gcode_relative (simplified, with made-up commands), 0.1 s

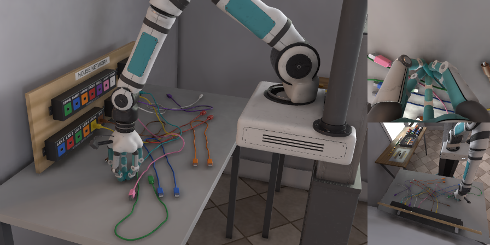R 515 153 18, 1 6 -100, -8 -100 -6, 26, tips 0 -24 147, 12 -4 147, 11 15 147, -12 16 147, -14 -4 148. Base. Camera -9 1155 707, 29 -86 -41, -94 -33 3

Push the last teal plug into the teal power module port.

G91 G1 X0.1 Y-0.8 Z0.9 A3.1 B0.0 C0.0 S24.0
M100 (thumb) 0.0 -1.0 -0.6
M100 (index) 1.6 0.2 0.6
M100 (middle) 2.2 2.0 0.9
M100 (ring) -0.5 1.5 0.5
M100 (little) -2.3 -0.3 1.4
